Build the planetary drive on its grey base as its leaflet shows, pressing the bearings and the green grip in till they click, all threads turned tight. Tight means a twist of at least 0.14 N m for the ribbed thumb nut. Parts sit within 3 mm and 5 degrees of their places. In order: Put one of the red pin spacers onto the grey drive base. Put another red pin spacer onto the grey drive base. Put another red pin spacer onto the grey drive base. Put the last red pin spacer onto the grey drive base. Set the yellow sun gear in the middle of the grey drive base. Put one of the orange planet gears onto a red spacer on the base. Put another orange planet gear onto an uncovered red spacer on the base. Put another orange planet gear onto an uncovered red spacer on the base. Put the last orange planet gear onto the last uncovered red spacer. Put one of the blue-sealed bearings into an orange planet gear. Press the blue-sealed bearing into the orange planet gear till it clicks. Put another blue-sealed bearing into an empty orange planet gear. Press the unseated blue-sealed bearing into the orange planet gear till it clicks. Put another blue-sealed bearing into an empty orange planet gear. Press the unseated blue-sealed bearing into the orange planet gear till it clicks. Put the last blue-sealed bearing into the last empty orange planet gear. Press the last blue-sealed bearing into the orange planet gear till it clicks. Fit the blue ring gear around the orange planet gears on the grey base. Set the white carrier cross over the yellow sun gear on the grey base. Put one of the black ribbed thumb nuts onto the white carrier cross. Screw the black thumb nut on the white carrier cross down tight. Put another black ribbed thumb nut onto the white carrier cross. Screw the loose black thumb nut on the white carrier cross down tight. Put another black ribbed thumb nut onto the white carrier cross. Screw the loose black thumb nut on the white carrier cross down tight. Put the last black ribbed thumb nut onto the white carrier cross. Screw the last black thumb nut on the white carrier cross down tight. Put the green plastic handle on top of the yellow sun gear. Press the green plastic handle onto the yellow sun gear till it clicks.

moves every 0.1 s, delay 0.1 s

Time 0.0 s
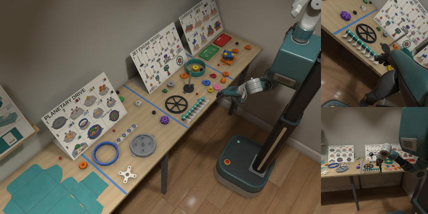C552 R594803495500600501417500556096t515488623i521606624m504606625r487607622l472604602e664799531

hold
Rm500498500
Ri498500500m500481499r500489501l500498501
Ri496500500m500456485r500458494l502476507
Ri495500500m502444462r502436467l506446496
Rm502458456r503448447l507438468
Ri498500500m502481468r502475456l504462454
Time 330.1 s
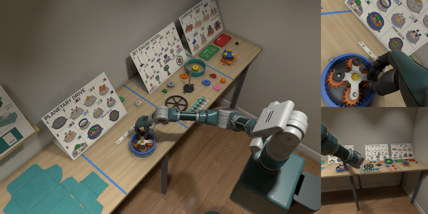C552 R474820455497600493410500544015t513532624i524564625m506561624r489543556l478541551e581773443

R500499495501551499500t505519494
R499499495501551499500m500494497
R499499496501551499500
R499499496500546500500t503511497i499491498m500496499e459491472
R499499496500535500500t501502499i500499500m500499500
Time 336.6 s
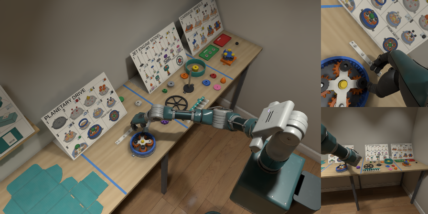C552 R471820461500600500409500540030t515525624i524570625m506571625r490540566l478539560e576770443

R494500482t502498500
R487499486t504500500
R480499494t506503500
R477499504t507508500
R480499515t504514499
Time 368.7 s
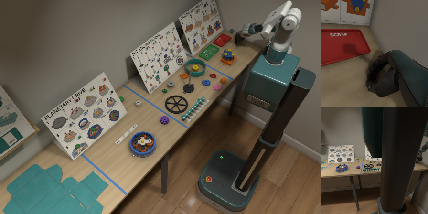C552 R646832666500600500506500600021t515529624i524565626m507564625r490540566l478539560e677734582

Rt502513496i499494498m499495498r500500497
Rt502516495i499491497m499492497l501501497
Rt502513495r500500497
Rt501514496i499489497m500492497r500500497l501500497
Rl500500498
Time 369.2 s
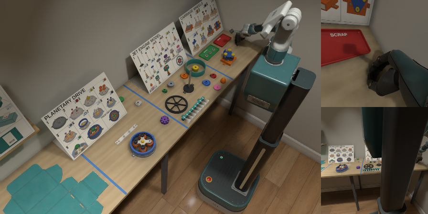C552 R646832666500600500506500600017t515532624i524564625m506564625r490540563l479539557e677734582

Ri498490498r500500497l500500498
Ri498492498r500500497l500500498
hold
R501497498t502516495r500501498l500501498
R501492498
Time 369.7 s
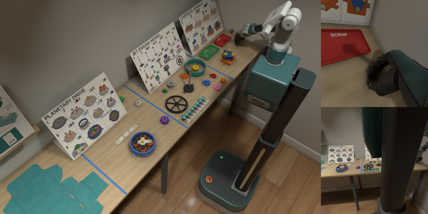C552 R646832666500600500506500600017t515531624i524563626m506563625r490540559l479540553e677734582

R501484498
R500475497r499501499l500501499
R500467498500499500500
R500460498500496500500
R498453496500489500500r500501499
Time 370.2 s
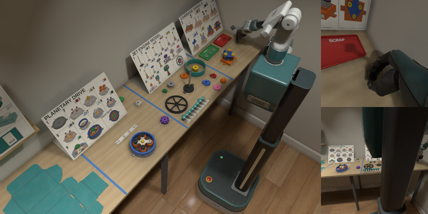C552 R646823665500600500506500600017t515531624i524563626m506563625r490542557l478541552e681727581

R496446491500480500500
R492451482500473501500
R485466472500469501500
R481480465500467500500
R480488463500466500500e512490490
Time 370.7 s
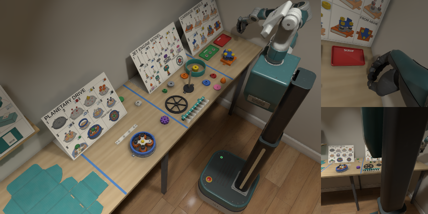C552 R643799659500600500468500595017t515531624i524563626m506563625r490542556l478541551e690709576

R479493463500466501500e514503490
R478497462499466501500e512510492
R476499458499463500500
R474499455499459500500
R472499453499457501500
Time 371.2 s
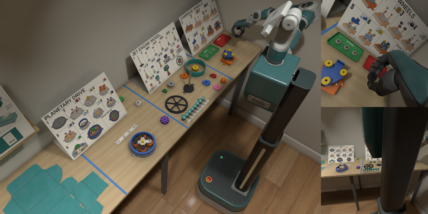C552 R633796642501600501422500563017t515531624i524563626m506563625r490542556l478541551e697707571

R471500451499455501500
R471500450499454501500
R471500450500454500500
R471500450500454500500
R472500451499454500500
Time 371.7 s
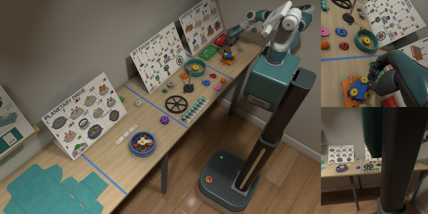C552 R617796614500600501402500479017t515531624i524563626m506563625r490542556l478541551e695712573

R473500451499454500500
R473500451499455500500
R472499450500455500500
R473499451500455500500
R473500451500455499500e455517518
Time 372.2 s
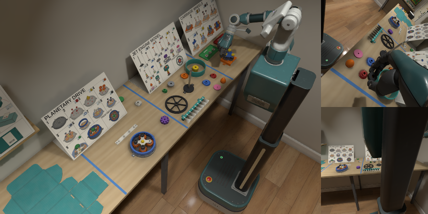C552 R602796589499600500451500413017t515531624i524563626m506563625r490542556l478541551e681721582

R473500451500455499500e448514517
R473499451500455500500
R474499451499456500500
R474499451499456500500
R473500451500455500500
